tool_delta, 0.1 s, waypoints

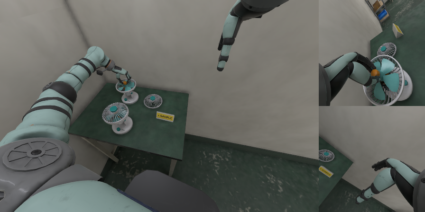R 141 127 253, 0 100 0, 37 0 93, 81, tips 13 -10 103, 18 89 104, 3 90 105. L -237 443 571, -1 100 -1, -98 -1 -19, 21, tips 14 -22 105, 18 -55 105, 4 -55 105. Base. Camera 594, -3 77 64, 100 4 0

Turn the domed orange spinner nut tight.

R500500500500500500500 L500500500501500478501t500500500i500498500m500498500 B500500500
